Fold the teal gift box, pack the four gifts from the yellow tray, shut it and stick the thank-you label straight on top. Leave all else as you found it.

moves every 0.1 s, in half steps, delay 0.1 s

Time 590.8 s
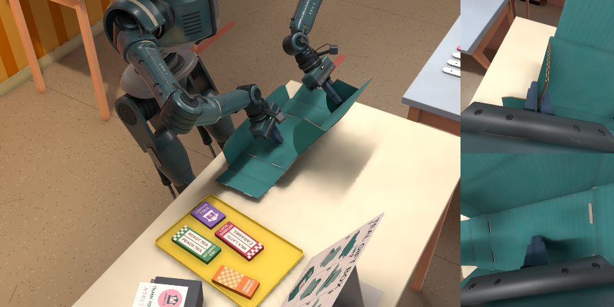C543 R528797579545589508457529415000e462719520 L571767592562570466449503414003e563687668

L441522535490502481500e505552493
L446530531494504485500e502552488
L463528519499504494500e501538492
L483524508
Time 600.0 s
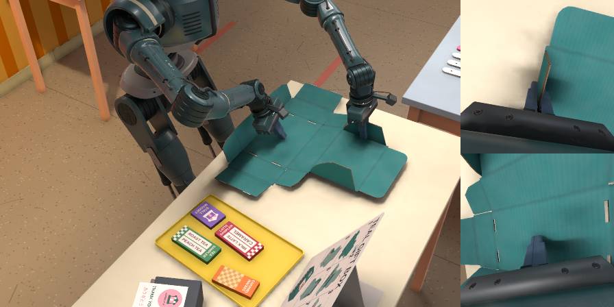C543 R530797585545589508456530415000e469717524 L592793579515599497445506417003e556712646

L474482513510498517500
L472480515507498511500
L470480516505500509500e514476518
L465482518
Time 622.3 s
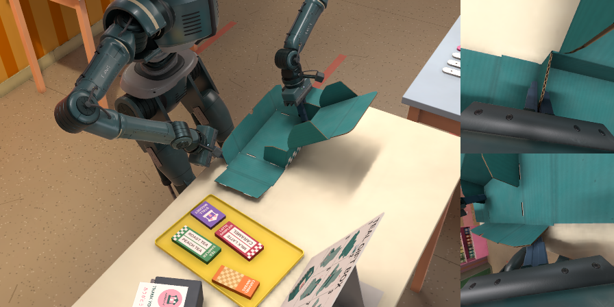C543 R485795563551575542473560424000e403710513 L550798607529594482449500414003e565705672

R553482479
R555482493496502501500
R556482503492504503500e554500491
R552484519487504506500e562504492
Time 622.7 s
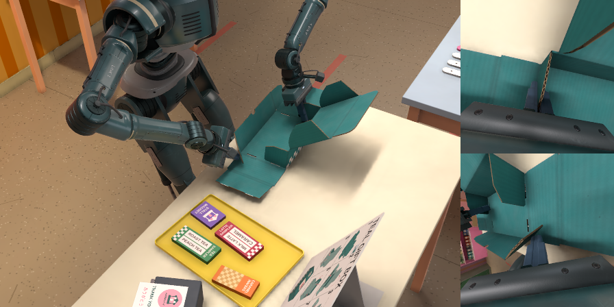C543 R495792559550577540473558423000e410711511 L550798607529594482449499414003e565705672

R547486528485504506500e561508494
R537492539485504504500
R528494546487506504500
R517498553489506505500
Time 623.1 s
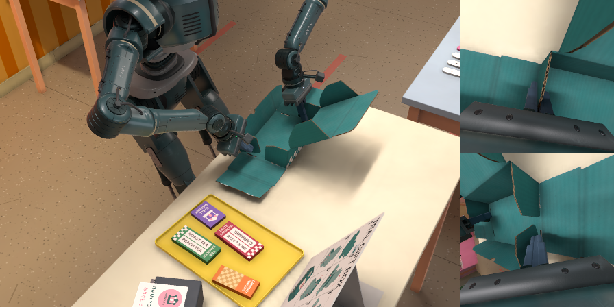C543 R504789564548582531469549419000e422712510 L550798607529594482449499414003e565705673

R509500554490504503500
R500506550492502503500
R492512543494502503500
R487514537498502504500
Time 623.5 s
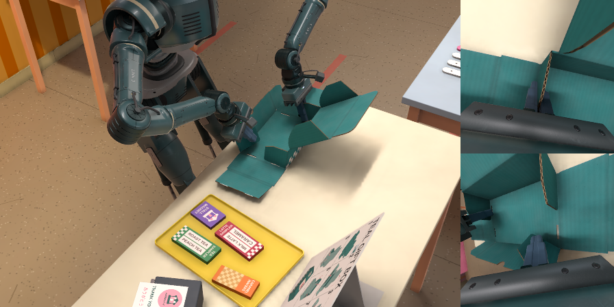C543 R507789575547586523465541416000e433718511 L550798607529594482449500414003e565705672

R488512529498502502500
R492508515
hold
hold
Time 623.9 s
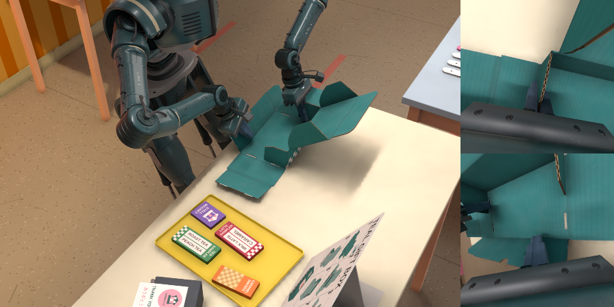C543 R504791581546587520463539415000e436723513 L550798607529594482449500414003e565705672

hold
hold
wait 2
R502500496
R512492471504498499500
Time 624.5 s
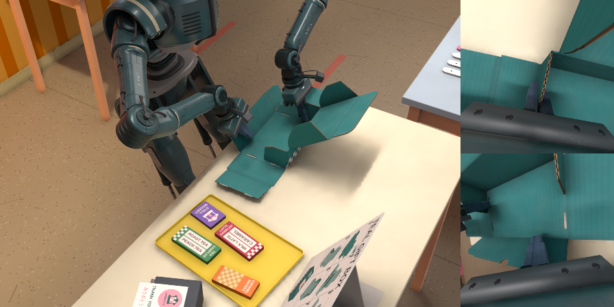C543 R504792581546587520463539416000e436723513 L550798607529594482449500414003e565705672

R519486444508496497500
R510488423513496496500
R494494419516498498500
R491486432513510506500e452458494
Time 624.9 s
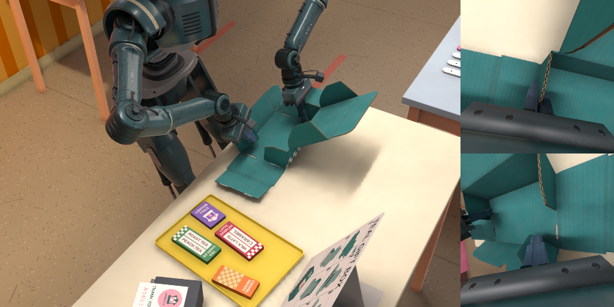C543 R506789571547584526466544417000e429716510 L550798607529594482449500414003e565705672

R494476453510522515500e482466498
R498470471507528523500
R499470476505530525500
R503470480503530525500
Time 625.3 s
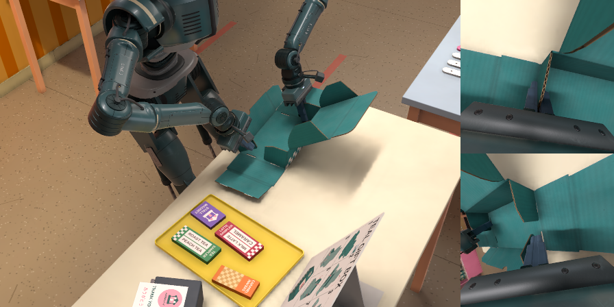C543 R504785560543586527452547426000e422709509 L550798607529594482449500414003e565705672

R502470482503532525520
R502474488503532523500
R501480494503532521500
R502486502502534518500
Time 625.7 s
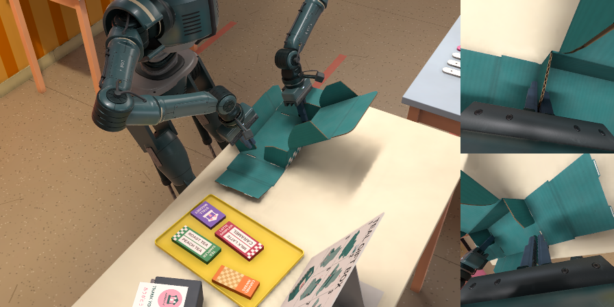C543 R504778557534592521429539441010e425706509 L550798607529594482449500414003e565705672

R501492508500536516500
R500494512500536514500
R500494512502536514500
R500494512502536514500e532490502
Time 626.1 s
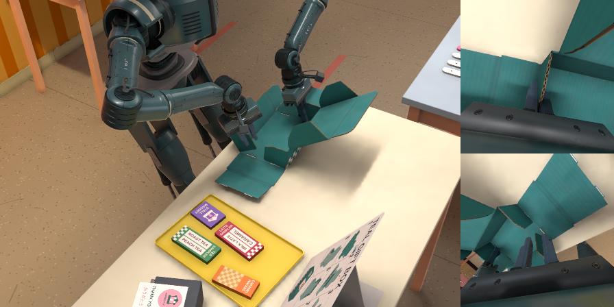C543 R504776558527595514413530461020e430705509 L550798607529594482449500414003e565705672

R500494512500536514500
R500494512500536516500
R498494512502536516500
R500492512502536514500
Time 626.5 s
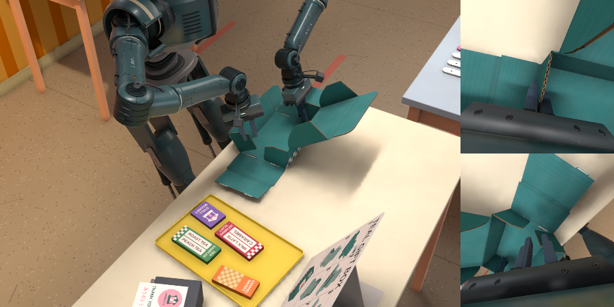C543 R504774561519598508403521486020e437703510 L550798607529594482449500414003e565705672

R500492514500536514500
R500494514500536514500
R498494514502536516500
R498494512502534514500
